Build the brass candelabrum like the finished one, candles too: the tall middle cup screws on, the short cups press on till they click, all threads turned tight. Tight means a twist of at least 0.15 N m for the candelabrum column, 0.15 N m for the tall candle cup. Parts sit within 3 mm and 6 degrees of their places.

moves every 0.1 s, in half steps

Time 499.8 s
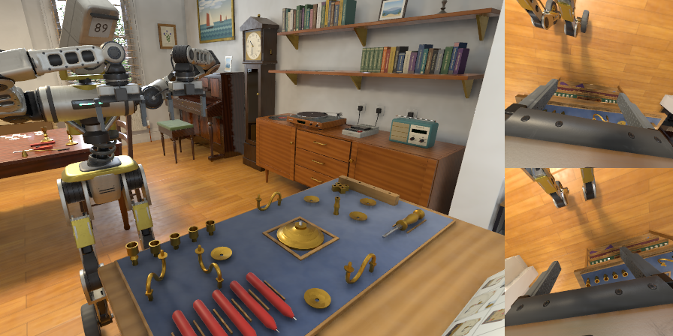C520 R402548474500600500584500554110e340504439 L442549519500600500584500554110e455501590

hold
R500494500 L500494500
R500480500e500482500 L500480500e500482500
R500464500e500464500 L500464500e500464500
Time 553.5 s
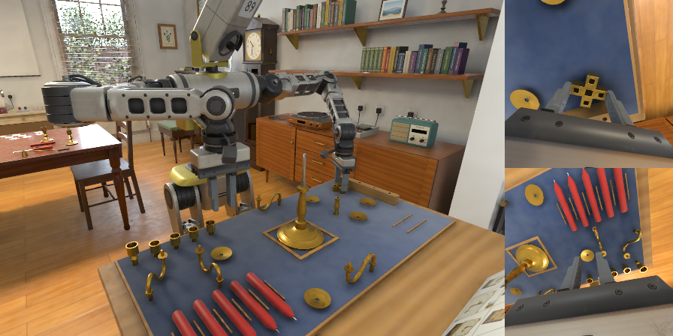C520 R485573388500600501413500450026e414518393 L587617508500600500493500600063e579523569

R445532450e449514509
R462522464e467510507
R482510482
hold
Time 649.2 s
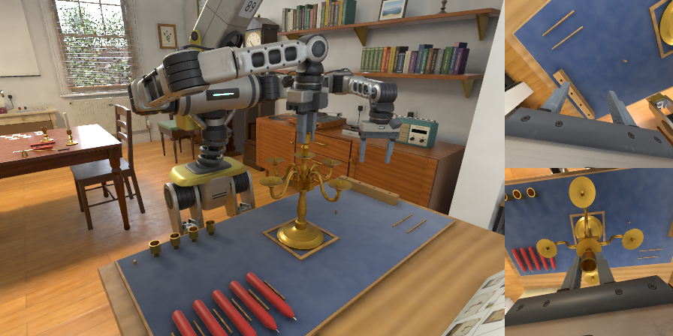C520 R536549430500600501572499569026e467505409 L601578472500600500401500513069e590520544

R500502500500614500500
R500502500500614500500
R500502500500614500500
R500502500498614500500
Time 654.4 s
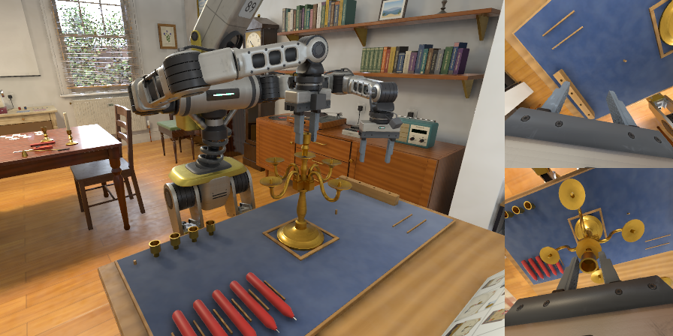C520 R536549430500600500578500562036e468506409 L601578472500600500401500513069e590521544

R500500500500388500500
R500500500500388502500
R500502500500404502500
R500500500500432500464
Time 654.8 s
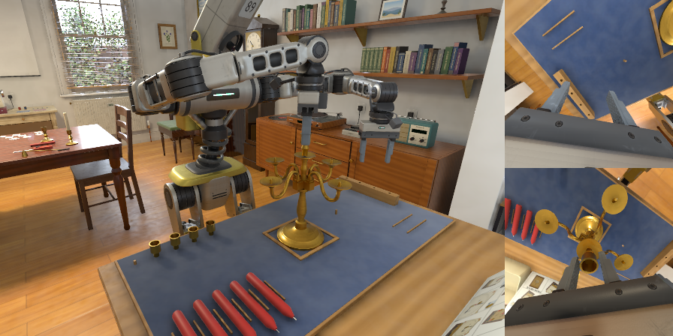C520 R536549430499600500512500599036e468508409 L601578472500600500401500513069e590521544

R500500500500462500500
R500500500500484500500
hold
hold
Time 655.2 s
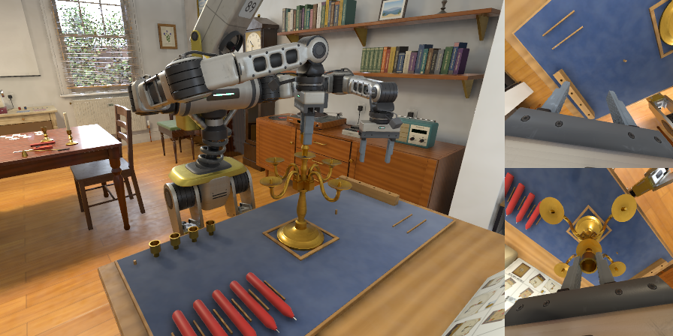C520 R536549430500600500494500600026e469509409 L601578472500600500401500513069e590521544

hold
R500500500500518500500
R500500500500540500500
R500500500500572500500e494490499
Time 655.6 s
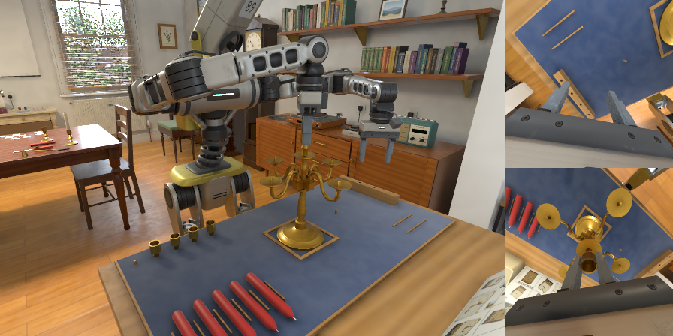C520 R536549430500600500514500599026e469509409 L601578472500600500401500513069e590521544

R500500500500598500500
R500500500500610500500
R500500500500612498500
R500500500500612498500
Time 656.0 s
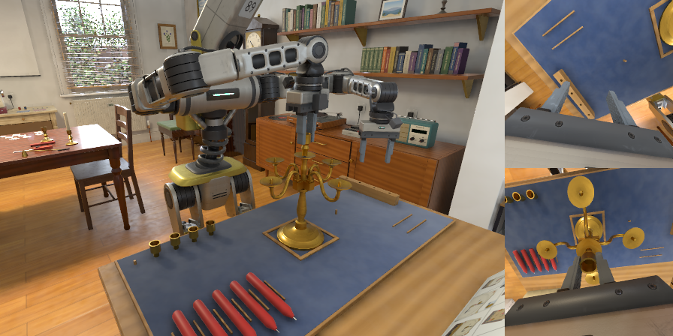C520 R536549430500600501581500559026e468506409 L601578472500600500401500513069e590520544

R500500500500612500500
R500500500498614500500
R500500500498614500500
R500500500498612500500e496482504
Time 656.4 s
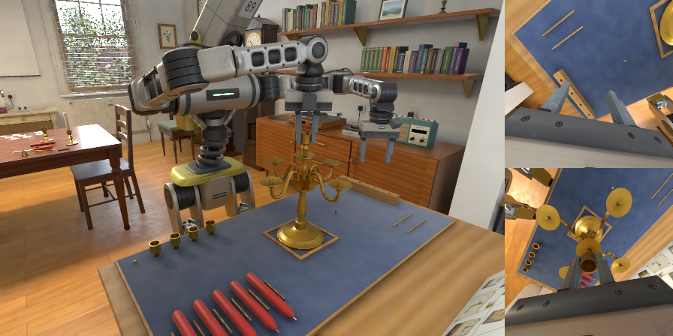C520 R536549430500600501598500481026e467504409 L601578472500600500401500513069e590520544

R500500500498612500500
R500500500498614500500
R500500500498614500500
R500500500498612500500
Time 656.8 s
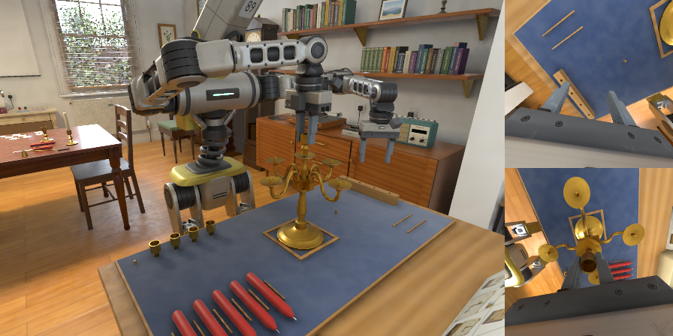C520 R536549430500600500552500415026e466501410 L601578472500600500401500513069e590520544

R500500500498612500500
R500500500498612500500e499476510
R500500500498614500500
R500500500498614500500
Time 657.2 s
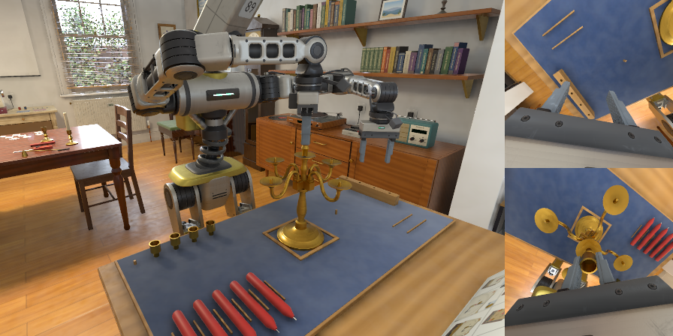C520 R535549430501600500473500404026e466497411 L601578472500600500401500513069e590521544

R502500500498612502500
R502500500500612502500
R500500500500614500500
R500500500498614500500
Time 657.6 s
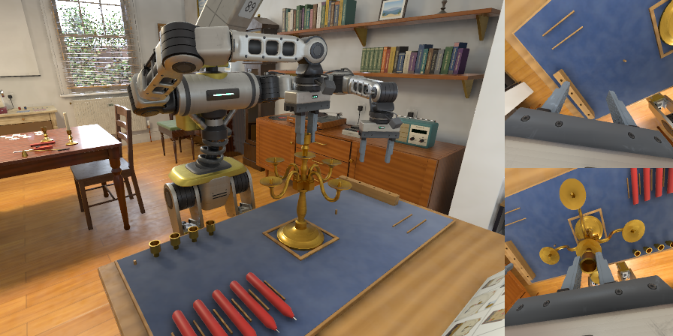C520 R536549430500600500411500455026e465493413 L601578472500600500401500513069e590521544

R500500500500612502500
R500500498500612500500
R500500500500612500500e500472518
R500500500500614502500
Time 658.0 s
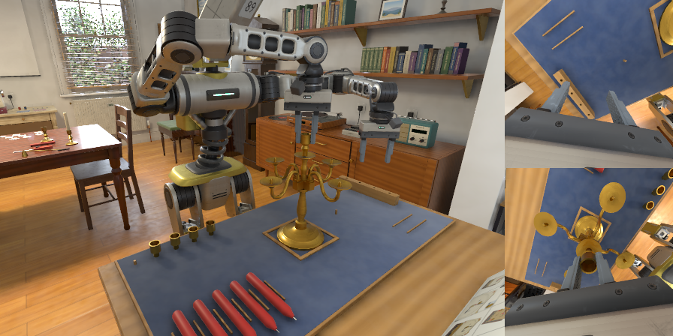C520 R536550430500600500406500534026e465488416 L601578472500600500401500513069e590520544

R500500500500608500500
R500500498500584500500
R500500498500556500510
R500500500500530500500
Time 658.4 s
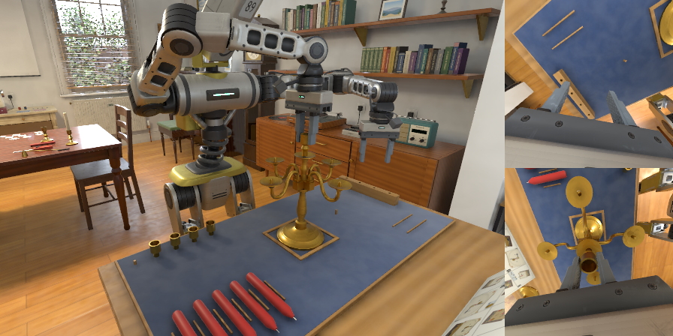C520 R536550430500600500438500578036e465485419 L601578472500600500401500513069e590520544

hold
hold
R500498500500496500500
R500498500500482500500
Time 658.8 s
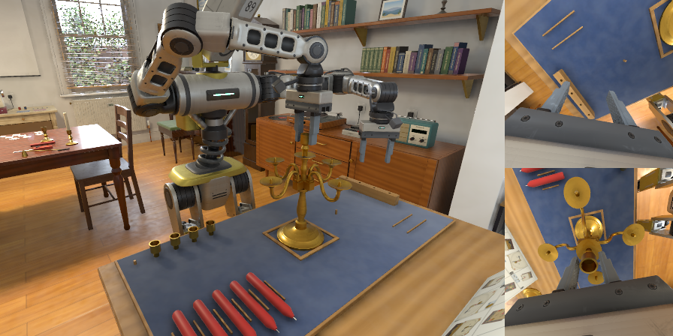C520 R536549430500600500438500578036e465484419 L601578472500600500401500513069e590520544

R500500500500460500500
R500502500500430500500
R500500500500404502500
R500500500500390502500
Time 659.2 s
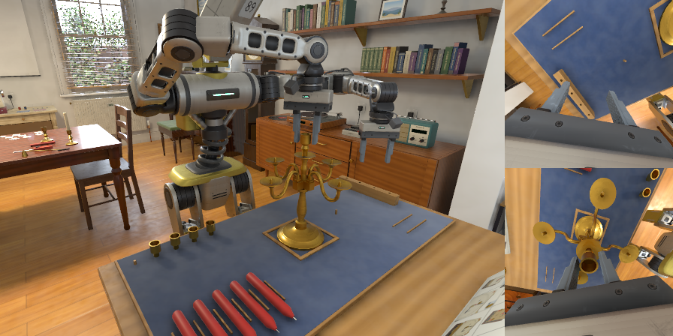C520 R536549430499600500406499533036e466487417 L601578472500600500401500513069e590520544

R500500500500388500500
R500500500500388500500
R500500500500386500500
R500500500500386500500
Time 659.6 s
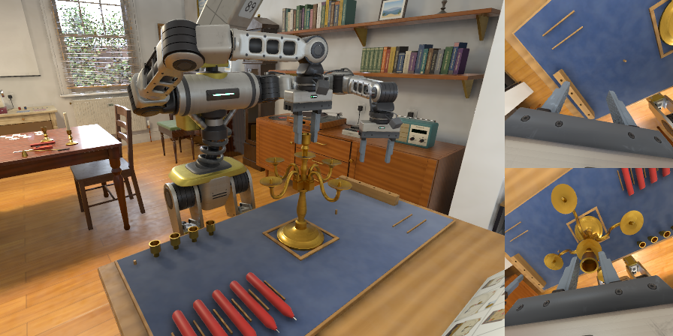C520 R536549430500600499412500453036e466492414 L601578472500600500401500513069e590520544

R500502500500388500500
R500502500500388500500
R500500500500388500500
R498500500500388502500
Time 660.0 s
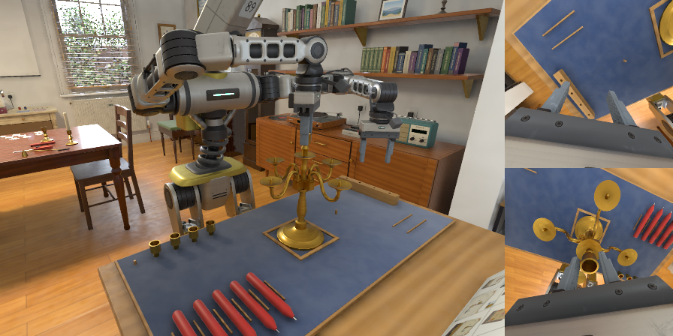C520 R536549430501600499465500406036e466497411 L601578472500600500401500513069e590520544

R498500500500388502500
R500500500500386500500
R500500498500386500500e500510496
R500500500500388500500
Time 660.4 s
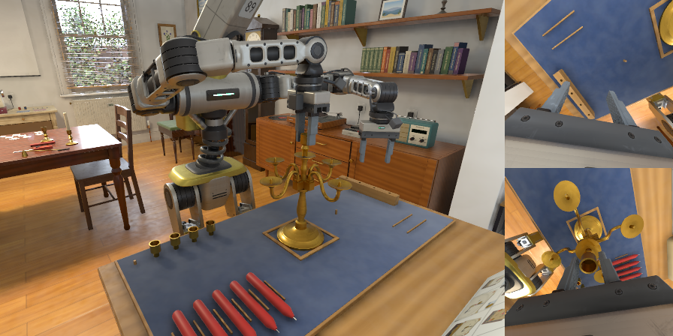C520 R535550430501600499554499416036e466500410 L601578472500600500401500513069e590521544

R500500500500388500500
R500500500500388502500
R500500500500388502500
R502500502502386500500
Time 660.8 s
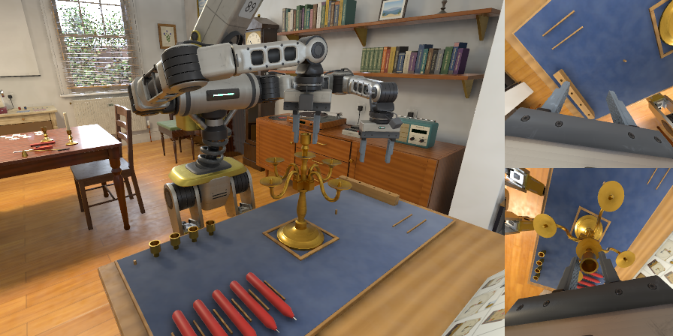C520 R536549430500600500598500482036e467503409 L601578472500600500401500513069e590521544

R500500500502386500500
R500500498500388500500
R500500500500388500500
R502502500500388500500
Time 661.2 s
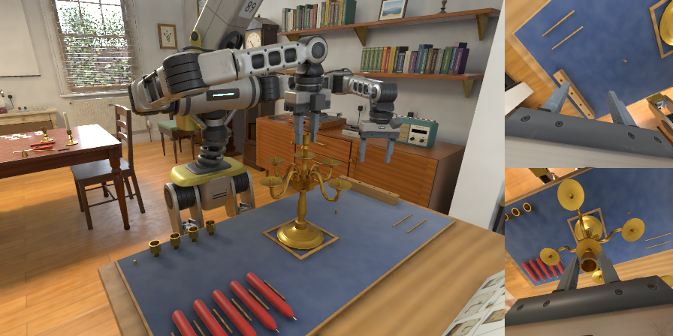C520 R536549430500600501585499552036e467506409 L601578472500600500401500513069e590521544

R500500500500388500500
R500500500500386500500
R500500500500392500500
R500500500500416500500
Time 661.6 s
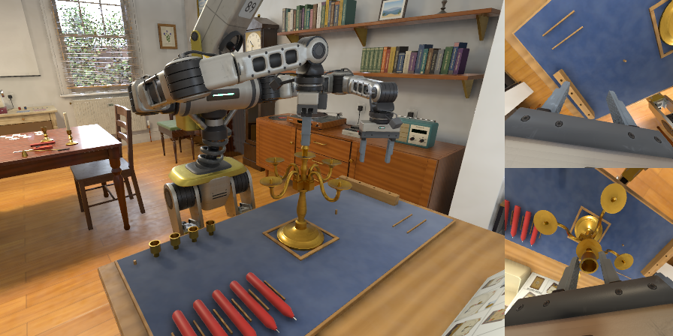C520 R536549430500600501521499598036e468509409 L601578472500600500401500513069e590521544

R500500500498444500464
R500500500498472500500
R500500500500490502500
hold
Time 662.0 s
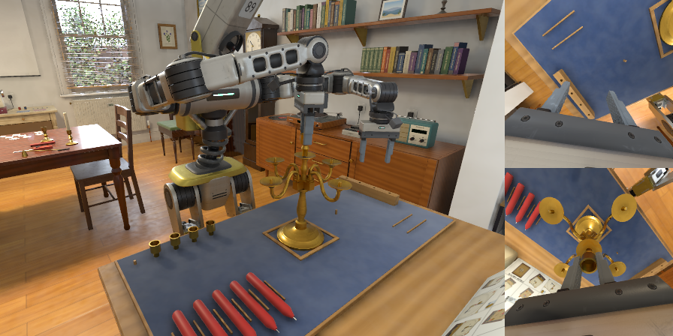C520 R536549430500600500494500600026e469509409 L601578472500600500401500513069e590521544

R500500500500500500500
hold
hold
R500500500500518500500
R500500500500540500500
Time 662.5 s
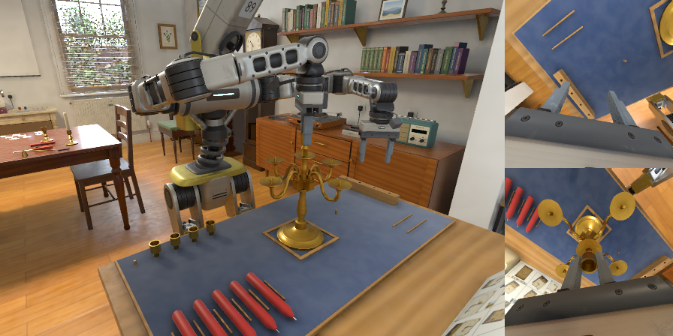C520 R536549430500600500503500600026e469509409 L601578472500600500401500513069e590521544

R500500500500572500500e494490499
R500500500500598500500
R500500500500610500500
R500500500500612500500
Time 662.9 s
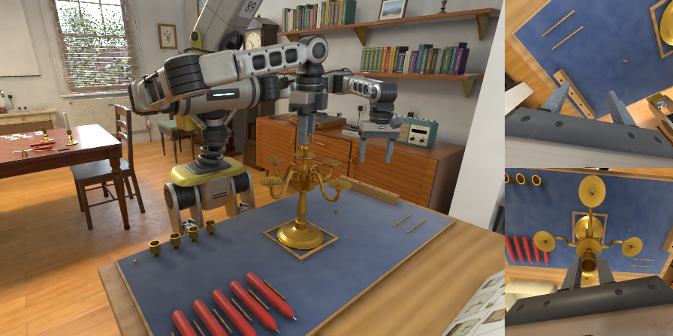C520 R536549430500600500567500574026e468507409 L601578472500600500401500513069e590521544

R500500500500612500500
R500500500500612500500
R500500500500612500500
R500500500498614500500
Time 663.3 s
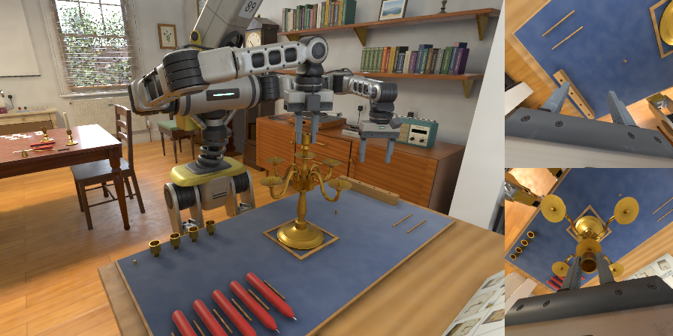C520 R536549430500600501599500512026e467505409 L601578472500600500401500513069e590521544

R500500500498614500500e496480504
R500500500500612500500
R500500500500612500500
R500500500498614500500
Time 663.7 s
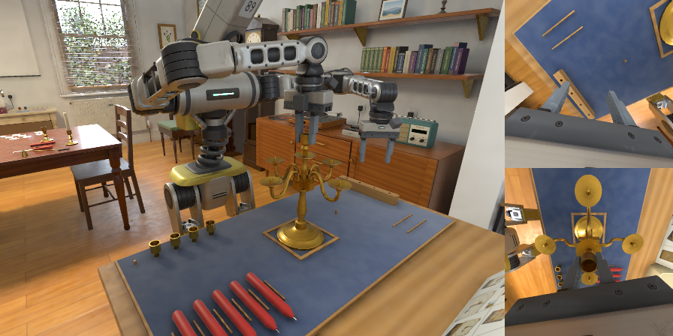C520 R536550430500600500569500427026e467502410 L601578472500600500401500513069e590520544

R500500500498614500500
R500500500500612500500
R500500500500612500500
R500500500498614500500
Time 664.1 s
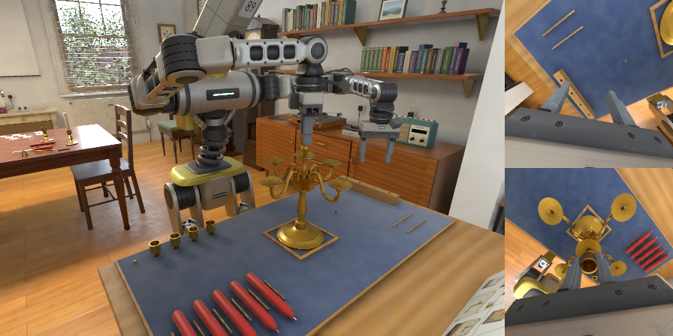C520 R536550430500600500493500400026e466499410 L601578472500600500401500513069e590520544

R500500500498614500500e499478510
R500500500498612500500
R502500500498612500500
R500500500498612500500
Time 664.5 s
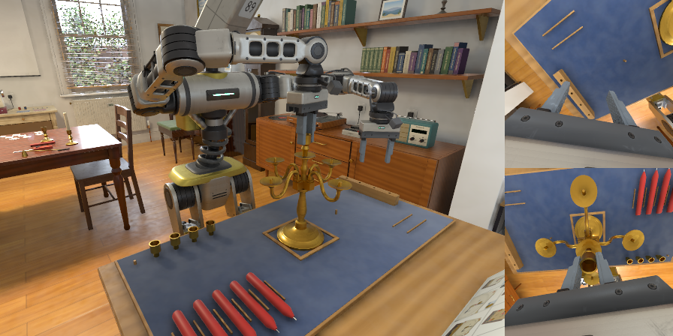C520 R536550430500600500422500437026e466495412 L601578472500600500401500513069e590520544

R500500500498614500500
R500500500498614500500
R500500500500612500500e500474516
R500500498500612500500
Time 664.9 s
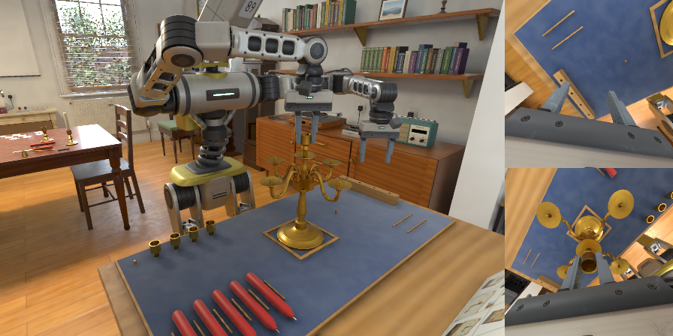C520 R536550430500600500400500504026e465490415 L601578472500600500401500513069e590520544

R500500500500612500500
R500500500500608500500
R500500500500584500500
R500500498500556500510
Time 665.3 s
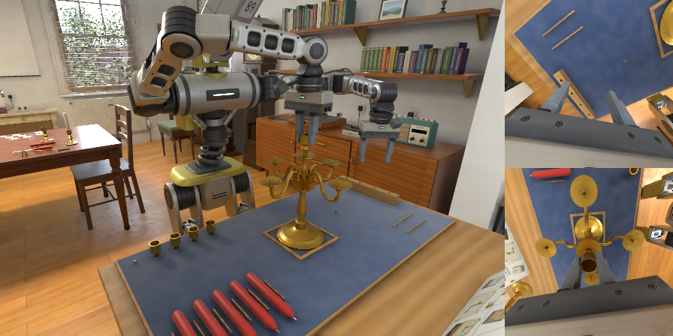C520 R536550430500600500433500574026e465486418 L601578472500600500401500513069e590521544

R500500498500530500500
R500500500
hold
R500500502500496500500
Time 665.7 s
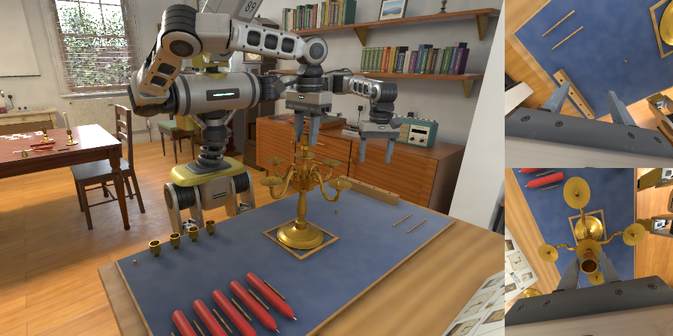C520 R536550430500600500439500579036e465485418 L601578472500600500401500513069e590521544

R500500500500482500500
R500500500500460500500
R500500500500430500500
R500500500500404502500
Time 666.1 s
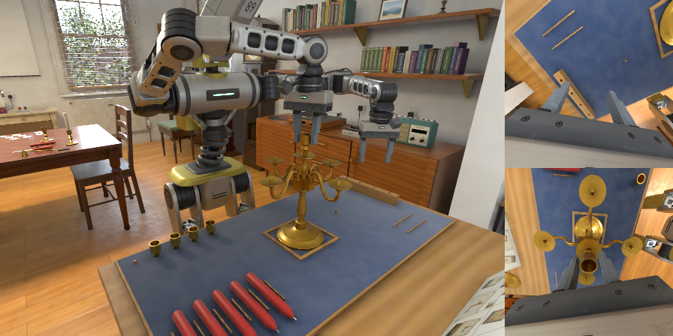C520 R536550430500600500419500559036e465487417 L601578472500600500401500513069e590521544

R500500498500390502500
R500500500500388500500
R500500500500388500500
R500500500500386500500
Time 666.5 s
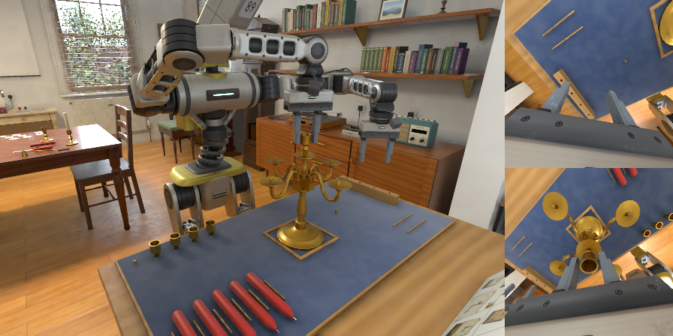C520 R536550430500600499404499472036e466492414 L601578472500600500401500513069e590521544

R500500500500386500500
R500500500500388500500
R500500500500388500500
R500502500500388500500
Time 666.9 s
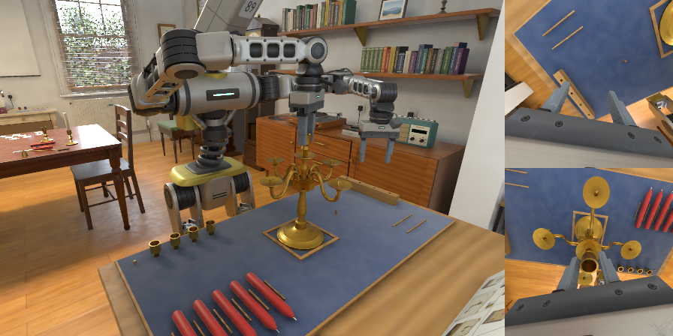C520 R536550430500600499456500410036e466496412 L601578472500600500401500513069e590521544

R500500500500388500500
R500500500500388500500e499512494
R500500500500386502500
R500500500500386502500
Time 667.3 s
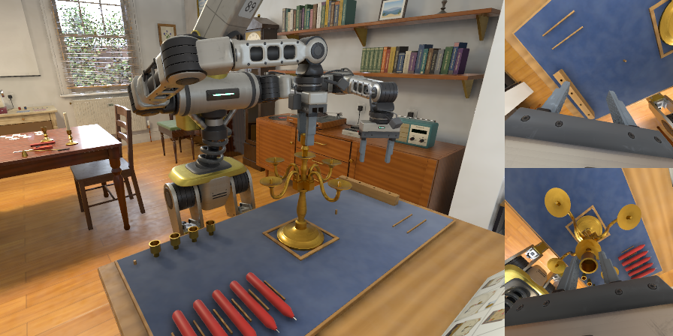C520 R536550430500600499526499403036e466499410 L601578472500600500401500513069e590520544

R500502500500388500500
R500500500500388500500
R500500500500388500500
R500500500502386500500
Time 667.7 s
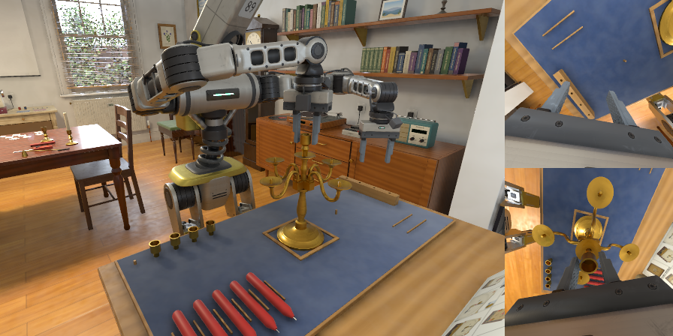C520 R536550430501600500593499463036e467503409 L601578472500600500401500513069e590520544

R500502500500386502500
R500500500500388500500
R500500500500388500500
R500500500500388500500
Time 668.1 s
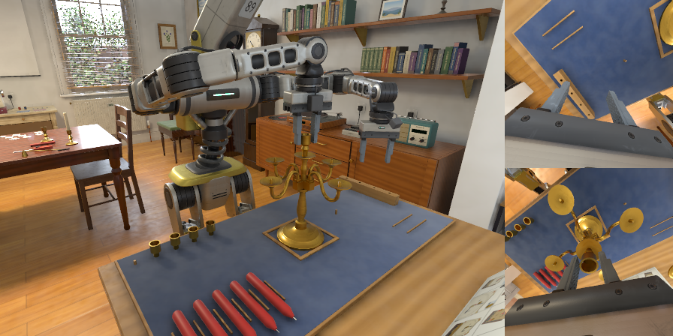C520 R536550430500600500590499543036e467506409 L601578472500600500401500513069e590520544

R500500500500388500500
R500500500500386502500
R500500500500386502500
R502500502500392500500
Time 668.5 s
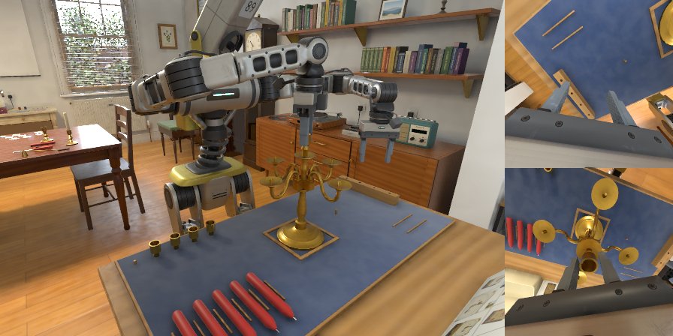C520 R536550430500600500530500595036e468508409 L601578472500600500401500513069e590520544

R500500500500416500500
R500500500500444500464
R500500500500472500500
hold
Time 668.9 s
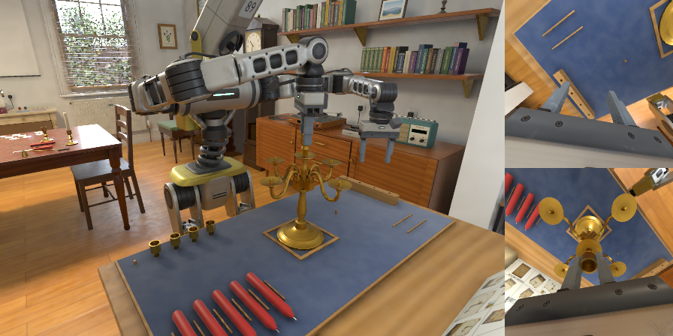C520 R536550430500600500495500600026e469509409 L601578472500600500401500513069e590520544

hold
hold
hold
R500500500500518500500
R500500500500540500500
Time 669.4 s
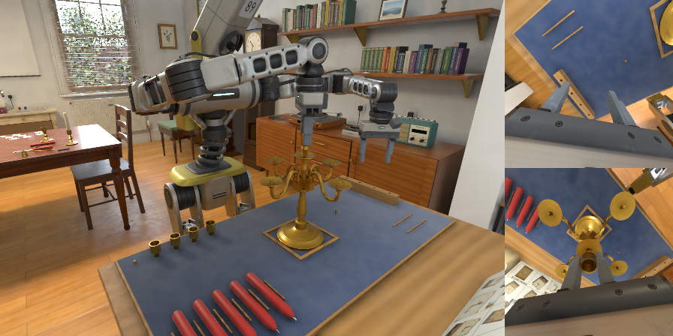C520 R536550430500600500504500600026e469509409 L601578472500600500401500513069e590520544

R500500500500570500500e498486502
R500500500500596500500
R500500500500610500500
R500500500500612500500
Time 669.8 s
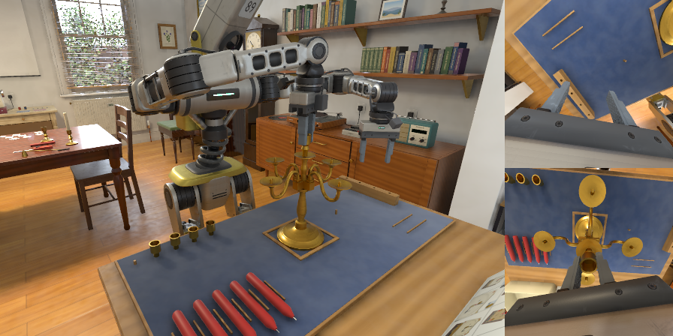C520 R536550430500600500567500574026e468507409 L601578472500600500401500513069e590521544

R500500500500612500500
R500500500500614500500
R500500500500614500500
R500500500498612500500
